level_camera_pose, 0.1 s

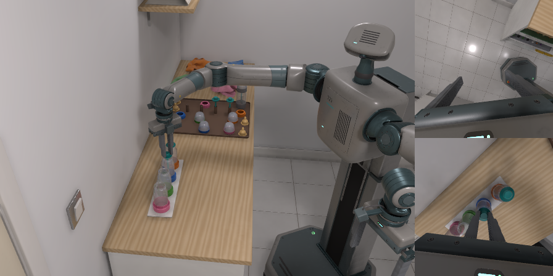R -163 960 1283, 0 100 0, 81 -1 58, 22. L 434 819 624, 0 100 0, -35 0 94, 128. Base. Camera 1111, 0 57 82, 100 -1 0
R459740571500600500581499558022 L609705406500600500465500594128 B500500500

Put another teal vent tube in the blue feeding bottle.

R459742571500600500581500558019
